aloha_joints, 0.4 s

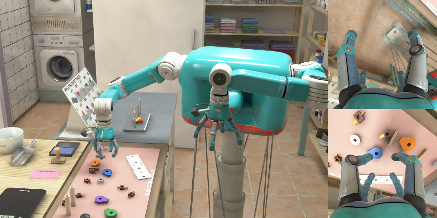R joints -20 60 11 123 -118 96 21, 245 -491 100, -1 0 -100, -100 5 0, 57, tips 0 -35 123, 35 0 123, 0 35 123, -35 0 123. L joints 93 29 -66 92 -83 97 -8, 419 24 330, 0 0 -100, 0 -100 0, 126, tips 0 73 123, 73 0 123, 0 -73 123, -73 0 123. Torso joints 585. Base. Camera 1638 296 902, -87 -33 -35, -35 94 0
[1.631, 0.504, -1.152, 1.598, -1.452, 1.701, -0.135, 1.00, 0.000, 0.073, 0.123, 0.073, 0.000, 0.123, 0.000, -0.073, 0.123, -0.073, 0.000, 0.123, -0.351, 1.054, 0.183, 2.149, -2.066, 1.676, 0.359, 0.45, 0.000, -0.035, 0.123, 0.035, 0.000, 0.123, 0.000, 0.035, 0.123, -0.035, 0.000, 0.123, 0.585, 0.000, 0.000, 0.000]

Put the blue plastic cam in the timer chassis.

[1.631, 0.503, -1.152, 1.595, -1.452, 1.702, -0.137, 1.00, 0.000, 0.073, 0.123, 0.073, 0.000, 0.123, 0.000, -0.073, 0.123, -0.073, 0.000, 0.123, -0.269, 1.018, 0.062, 2.064, -2.137, 1.620, 0.327, 0.45, 0.000, -0.036, 0.123, 0.035, 0.000, 0.123, 0.000, 0.035, 0.123, -0.035, 0.000, 0.123, 0.585, 0.000, 0.000, 0.000]
